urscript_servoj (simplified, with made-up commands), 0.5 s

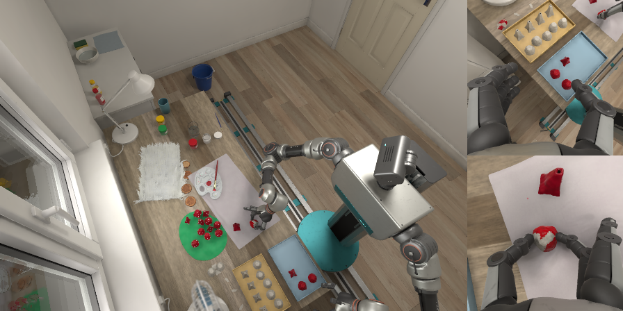R joints 30 41 -40 123 -152 96 -35, 511 -217 20, 49 -6 -87, -11 -99 0, 34, tips 0 -27 145, 23 91 139, 0 25 146, -23 92 138. L joints 23 58 -9 127 -101 82 -92, 459 245 192, 40 -47 -79, -72 -69 5, 89, tips 0 54 145, 23 -52 147, 0 -52 147, -23 -52 147. Torso joints 619. Base. Camera 828 156 1523, -24 -46 -86, -89 46 0
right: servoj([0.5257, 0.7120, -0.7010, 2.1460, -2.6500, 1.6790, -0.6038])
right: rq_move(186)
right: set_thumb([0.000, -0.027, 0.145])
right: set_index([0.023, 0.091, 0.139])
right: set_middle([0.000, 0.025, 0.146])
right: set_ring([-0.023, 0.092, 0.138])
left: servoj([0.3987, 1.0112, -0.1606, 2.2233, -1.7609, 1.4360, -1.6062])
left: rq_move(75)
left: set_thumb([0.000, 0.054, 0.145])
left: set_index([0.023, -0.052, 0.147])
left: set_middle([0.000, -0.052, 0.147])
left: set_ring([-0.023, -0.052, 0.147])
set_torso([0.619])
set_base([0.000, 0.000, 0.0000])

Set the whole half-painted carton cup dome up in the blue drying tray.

right: servoj([0.5436, 0.7128, -0.6897, 2.1586, -2.6276, 1.6995, -0.6018])
right: rq_move(215)
right: set_thumb([0.000, -0.021, 0.143])
right: set_index([0.023, 0.092, 0.138])
right: set_middle([0.000, 0.017, 0.144])
left: set_thumb([0.000, 0.055, 0.145])
left: set_index([0.023, -0.053, 0.147])
left: set_middle([0.000, -0.053, 0.147])
left: set_ring([-0.023, -0.053, 0.147])
set_base([0.000, 0.000, -0.0004])
